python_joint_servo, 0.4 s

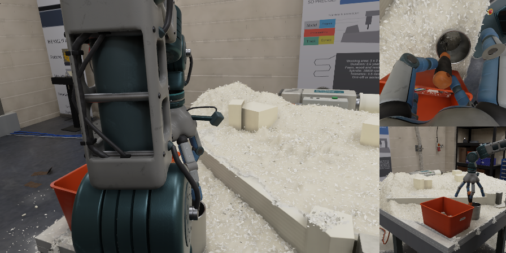R joints 74 -50 -5 124 -1 60 -122, 370 -269 984, 3 0 -100, -16 99 0, 34, tips 0 -26 157, 98 0 155, 0 27 158, -97 0 156. Torso joints 576. Camera -166 -138 1274, 91 -29 -31, -32 -95 -5
arm.servo_j([1.292, -0.881, -0.093, 2.165, -0.026, 1.045, -2.123])
arm.gripper.move(0.034)
arm.move_thumb(0.000, -0.026, 0.157)
arm.move_index(0.098, 0.000, 0.155)
arm.move_middle(0.000, 0.027, 0.158)
arm.move_ring(-0.097, 0.000, 0.156)
torso.move(0.576)

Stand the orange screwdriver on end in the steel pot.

arm.servo_j([1.287, -0.881, -0.137, 2.128, -0.018, 1.114, -2.125])
arm.gripper.move(0.108)
arm.move_thumb(0.000, -0.064, 0.157)
arm.move_index(0.120, 0.000, 0.141)
arm.move_middle(0.000, 0.064, 0.157)
arm.move_ring(-0.122, 0.000, 0.141)
